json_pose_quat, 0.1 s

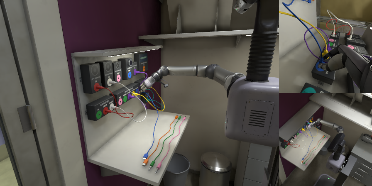R 612 -269 224, 73 6 -68, 0 100 9, 7, tips 10 24 105, 13 50 107, 6 38 54, -8 36 47. Base. Camera 163 663 534, 42 -86 -30, -90 -43 -4
{"arm": {"position": [0.612, -0.269, 0.224], "rotation": [0.397, 0.020, 0.917, 0.040], "gripper": 0.007, "thumb": [0.010, 0.024, 0.105], "index": [0.013, 0.050, 0.107], "middle": [0.006, 0.038, 0.054], "ring": [-0.008, 0.036, 0.047]}, "base": [0.000, 0.000, 0.000]}

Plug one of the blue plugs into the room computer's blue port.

{"arm": {"position": [0.615, -0.271, 0.223], "rotation": [0.399, 0.012, 0.917, 0.022], "gripper": 0.000, "thumb": [0.013, 0.037, 0.102], "index": [0.014, 0.038, 0.103], "middle": [0.006, 0.038, 0.053]}}
